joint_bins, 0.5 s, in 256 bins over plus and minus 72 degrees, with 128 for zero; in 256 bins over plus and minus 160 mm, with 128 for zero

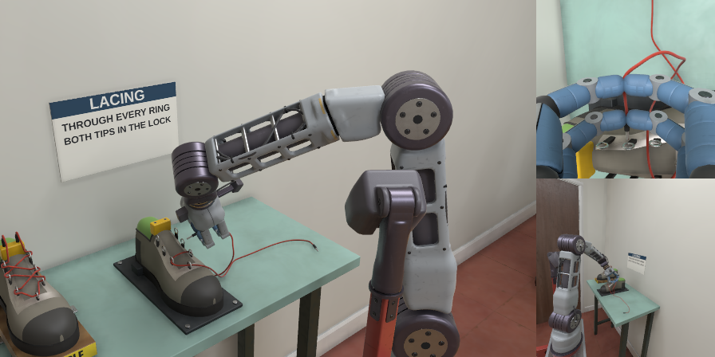R joints -52 4 112 -40 67 -112, 706 252 124, 49 -33 -81, -87 -10 -49, 0, tips 18 -7 131, 18 5 131, -18 8 130, -18 -7 130. Torso joints 174. Base. Camera -189 696 697, 76 -51 -41, -55 -84 2

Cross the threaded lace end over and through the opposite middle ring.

126 131 126 128 128 131 0 128 128 128 128 128 128 128 128 128 128 128 128 128 128 128 128
